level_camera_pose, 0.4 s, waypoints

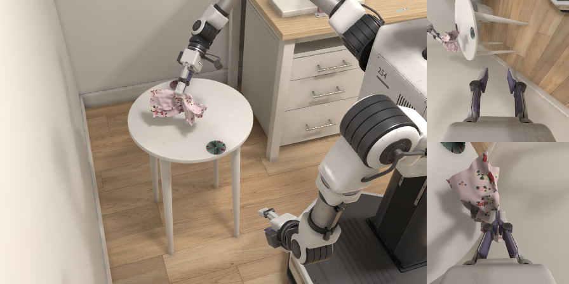R -107 886 1155, -36 59 -73, -27 -81 -52, 2. L 138 925 668, -30 62 72, 32 78 -54, 40. Camera 1662, 0 70 72, 100 0 0
R473722539464559427473419448002 L535731417470562572532578446040

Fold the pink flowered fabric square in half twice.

R467721527464559428473419448001 L534731417
